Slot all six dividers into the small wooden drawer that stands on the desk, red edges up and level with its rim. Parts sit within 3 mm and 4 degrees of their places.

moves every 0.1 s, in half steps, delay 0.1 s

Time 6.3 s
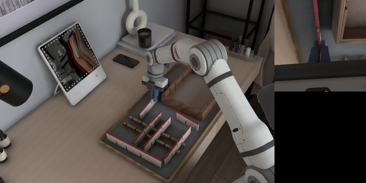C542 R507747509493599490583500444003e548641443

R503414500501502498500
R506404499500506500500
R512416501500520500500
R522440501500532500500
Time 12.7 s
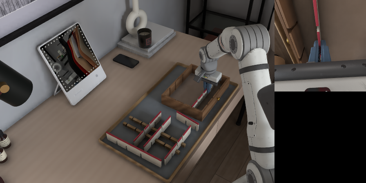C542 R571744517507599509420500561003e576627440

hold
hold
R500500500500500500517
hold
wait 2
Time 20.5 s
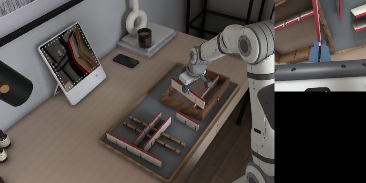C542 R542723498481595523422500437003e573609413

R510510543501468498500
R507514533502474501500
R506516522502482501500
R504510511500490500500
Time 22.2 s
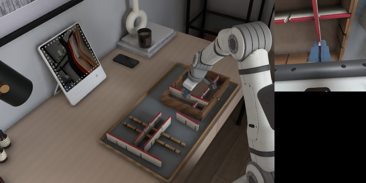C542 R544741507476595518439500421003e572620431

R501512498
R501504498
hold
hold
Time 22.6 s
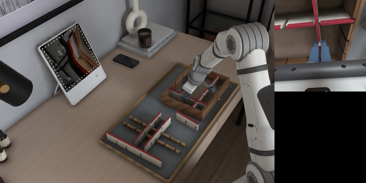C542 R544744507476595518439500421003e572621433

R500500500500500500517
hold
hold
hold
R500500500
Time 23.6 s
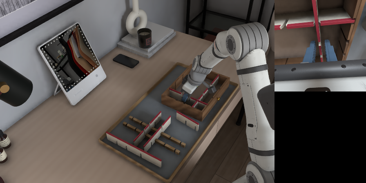C542 R544744507476595518439500421020e572622433

R490426490502490501500
R479422481500482500500
R469438471501472498500
R463462466504466495500
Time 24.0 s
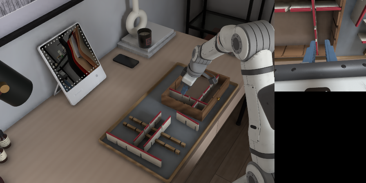C542 R541729504475595516446500416020e573616425

R460484464506464495500
R460494464506464495500
R461500465508464493500
R461500465509464492500
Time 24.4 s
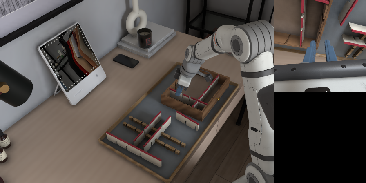C542 R533726497475596514470506405020e571613419

R461500465509464492500
R461500465508464493500
R461500465506464492500
R461500465505462494500
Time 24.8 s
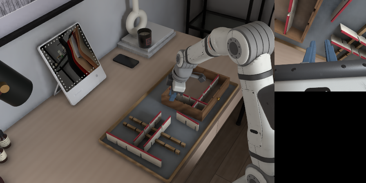C542 R524726490477596514496513401020e567612416

R461498462502462497500
R461500462501462498500
R461500462497464500500
R461500462493464500500
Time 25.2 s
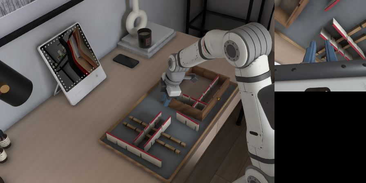C542 R516726482476597509524515404020e564611413

R462498464489464501500
R462498464489464501500
R462498464488464503500
R464500462488464503500
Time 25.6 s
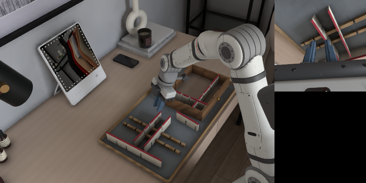C542 R508726474475597496548509413020e561612413

R465502463488464503500
R465502463489466501500
R467504467490468500500
R470508470492470501500
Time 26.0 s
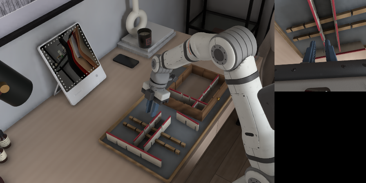C542 R502726467476596483566503425020e557614415

R478512476494476501500
R483514482497482500500
R492508491
hold
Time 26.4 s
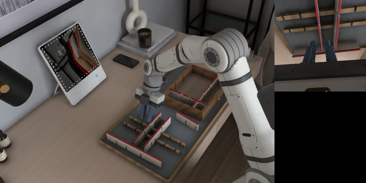C542 R496729462480595475579500439020e552617417

hold
hold
R500530500
R500558500
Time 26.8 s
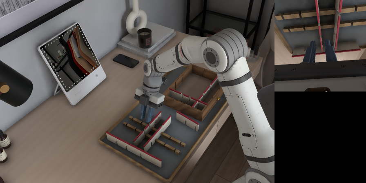C542 R496729462480595475579500439020e552617417

R500570500
R500562500
R501548498
R500536500
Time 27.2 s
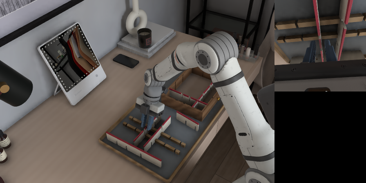C542 R496743462480595475579500439020e548622422

R500518500
R500506500
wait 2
R500498500500498500480
hold
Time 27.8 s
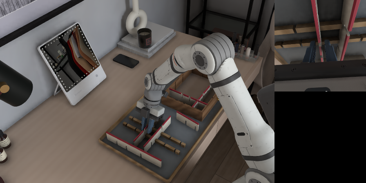C542 R496747462480595475579500439020e546624424

hold
hold
hold
hold
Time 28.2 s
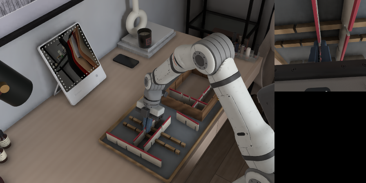C542 R496746462480595475580500439004e546624424

hold
hold
R500476500
R500448500
R502418501500502500500
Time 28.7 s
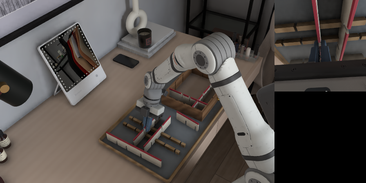C542 R496745462480595474580500439003e547624424

R506408505500506500500
R523416520500518500500
R536438535500530500500
R543464546500536500500
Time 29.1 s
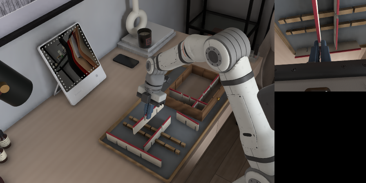C542 R499726465478595477574501433003e553616417

R545482547500538500500
R545494547500538500500
R546498545500538500500
R545500547500538500500
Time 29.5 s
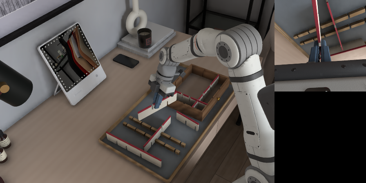C542 R508723474472595483553500415003e560614417

R546500545500538500500
R546500545500538500500
R545500547501538498500
R545500547501538498500
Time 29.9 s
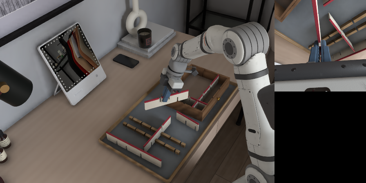C542 R518723484469595491528500404003e565614419

R546500548500538500500
R547500547500538500500
R547500547500538500500
R546500545500538500500
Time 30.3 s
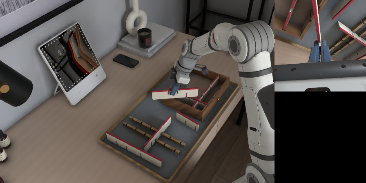C542 R528723494468595500500500400003e569614421

R547500547500540500500
R547500547501538498500
R547498547501538498500
R547500547500538500500
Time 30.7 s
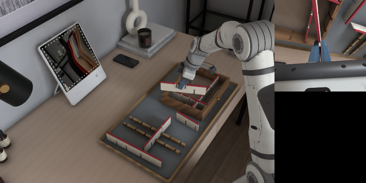C542 R538723504469595509473500404003e573615423

R547502547500538500500
R544508544500536500500
R539510538500532500500
R531516529500524500500
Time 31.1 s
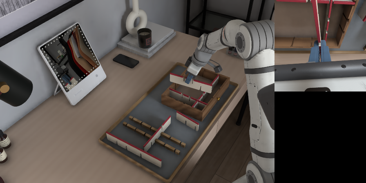C542 R546723512472595516451500413003e576616427

R524516521501516498500
R511512511501510498500
hold
hold
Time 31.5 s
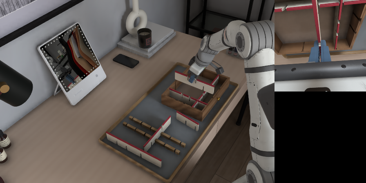C542 R551727517475595520439500421003e577618429

hold
R501514498
R501530498
R500536500
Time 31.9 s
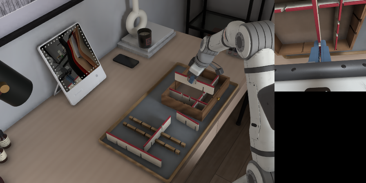C542 R551728516475595520439500421003e577618430

R500534500
R500534500
R500536500
R500538500
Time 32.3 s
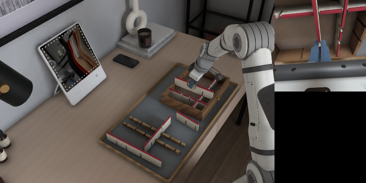C542 R551736517475595520439500420003e576621433

R500536500
R501532498
R501526498
R500514500
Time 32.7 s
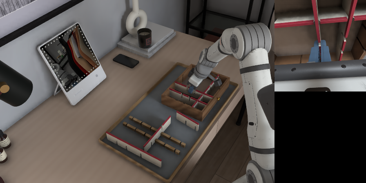C542 R551743517475595520439500421003e576624437

hold
hold
R500502500500500500517
hold
hold
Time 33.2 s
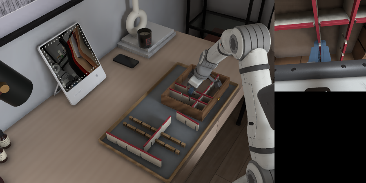C542 R551744517475595520439500421005e576625438

R500500500
hold
hold
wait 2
R500472500
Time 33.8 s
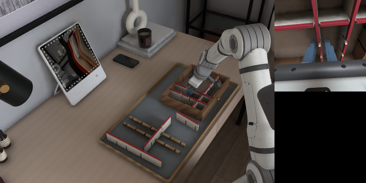C542 R551745517474595520439500421020e576625438

R500446497
R491422486500510500500
R481420473500522500500
R469438461501532498500
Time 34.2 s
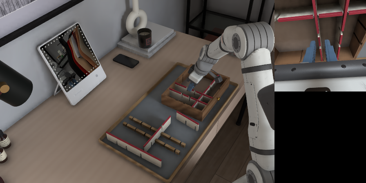C542 R551735516475595521437500422020e576621433

R465466453502538497500
R463486449500540497500
R462494448500540500500
R462498448499540502500
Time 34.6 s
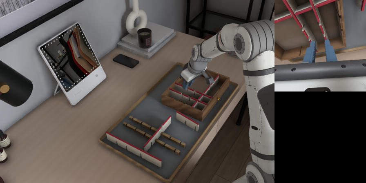C542 R544726507483595527420502440020e573613420

R462500448496540505500
R460500447495540506500
R461500445494540508500
R460500447494540511500
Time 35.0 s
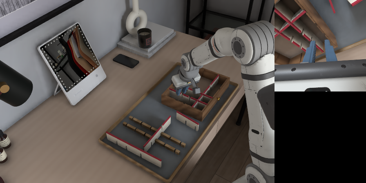C542 R536726496488595530406499465020e569610413

R460500447494540511500
R461500445493540510500
R460498444494540508500
R461500445496540502500
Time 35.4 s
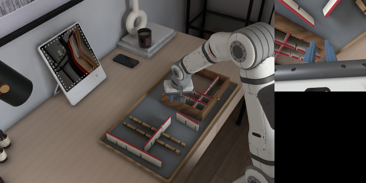C542 R527726485490595529401492493020e566608407

R462500448498542499500
R465500450498542496500
R468500450499540494500
R468500450502540491500
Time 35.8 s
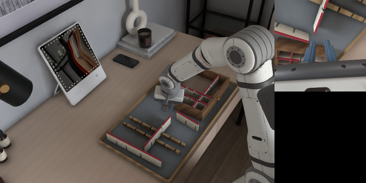C542 R519726474499596529403492523020e562607402

R468502450500540490500
R470506454500536490500
R472510458500532493500
R478512466501526496500
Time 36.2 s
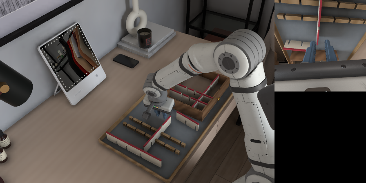C542 R513727463513595528412498548020e555609400

R484512475500520500500
R493510487
hold
hold
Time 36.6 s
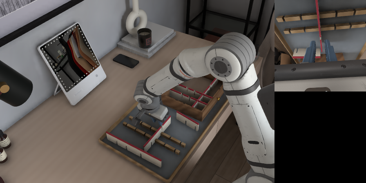C542 R509729458519595526420499560020e551610400

hold
R500528500
R500556500498502499500
R500570500
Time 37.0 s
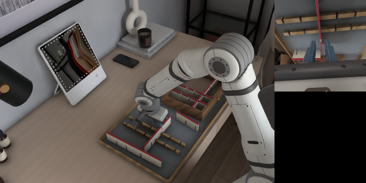C542 R509733458519595526420499560020e550611400

R500564500500500500500
R501550498
R498536499
R500518500
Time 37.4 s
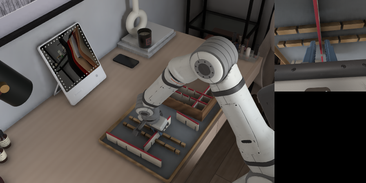C542 R509745458519595525420500561020e543616406

hold
hold
hold
R500500500500500500480
hold
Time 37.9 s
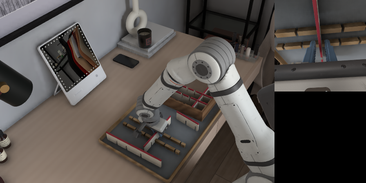C542 R509746458519595525420500561020e542617407

hold
hold
hold
hold
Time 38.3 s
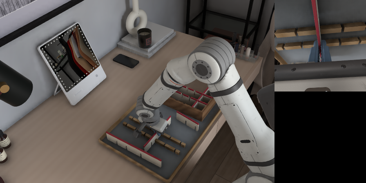C542 R509747458519595525420500561004e542617407

hold
hold
R500474500
R500448500
R502418501500498500500
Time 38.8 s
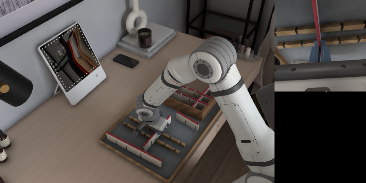C542 R509743458519595525420500561003e543616406

R507408508500494500500
R521416529500484500500
R537438551500472500500
R545464562500464500500
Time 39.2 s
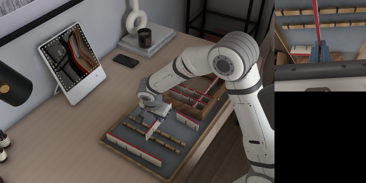C542 R512726462517595527416499554003e553609400

R547482564501462498500
R547494561501462498500
R545498562500462500500
R545498562500460500500
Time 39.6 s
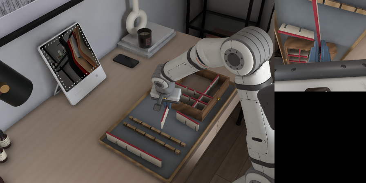C542 R522723475509595530404500529003e560607401

R547498561501460498500
R547500561501462498500
R547500561500462500500
R548500562500462500500
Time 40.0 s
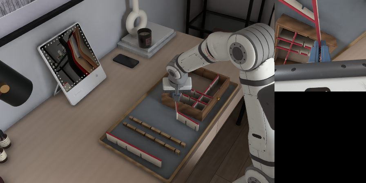C542 R531723488501595531400500502003e566608406

R547500561502460501500
R547500561503460500500
R547498561501460498500
R547500561501462498500
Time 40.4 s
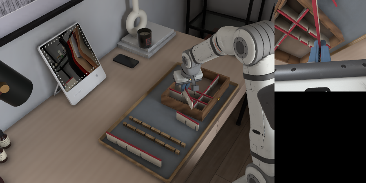C542 R541723500491595531403500474003e570609412

R547500561500462500500
R548500559500460500500
R547500561501460498500
R546502558501460498500
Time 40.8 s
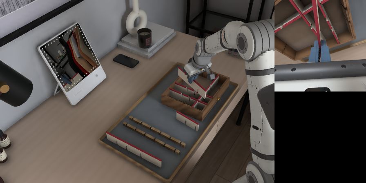C542 R550723511484595527413499452003e575613421

R546504558500462500500
R544506554500464500500
R539510548502468501500
R529514538503476500500
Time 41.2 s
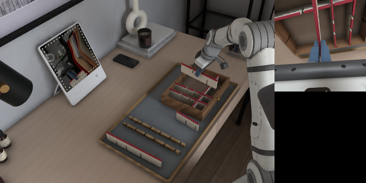C542 R560724525477595521431500428003e580619431

R522516527501484498500
R512512514500490500500
R504504505500496500500
hold
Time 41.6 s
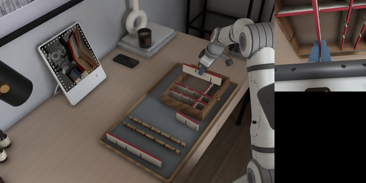C542 R564727530474595519440500420003e583624438

R498498499
hold
hold
R501514498
R501530498
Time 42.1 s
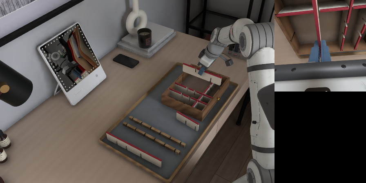C542 R564727530475595520439500421003e583624438

R500536500
R500534500
R498532499
R500536500
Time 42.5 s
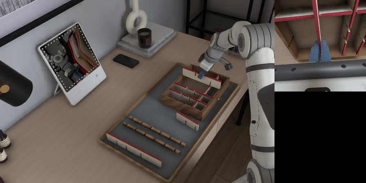C542 R564732530475595520439500421003e582627440

R500538500
R501538498
R500532500
R500526500
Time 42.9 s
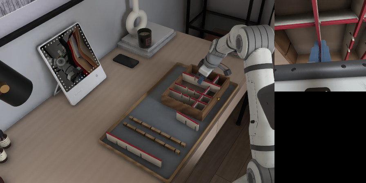C542 R564741529475595520439500421003e582630443

R500516500
hold
hold
R500500500
